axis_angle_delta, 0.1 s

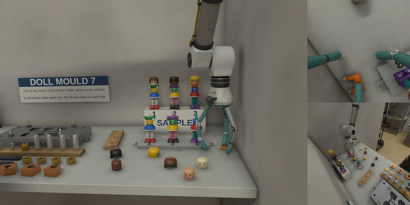R 211 -713 22, 0 0 -100, 98 21 0, 75, tips 0 -44 199, 38 22 199, -38 22 199. Base. Camera -541 -339 344, 96 -20 -20, -21 -98 -3

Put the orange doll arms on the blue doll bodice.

position: -0.2 0.3 -0.5; rotation: -0.56 -0.82 0.13 0.2; gripper: 7.5; thumb: 0.0 0.0 0.0; index: 0.1 0.1 0.0; middle: 0.0 0.0 0.0
base: 0.0 0.0 0.0
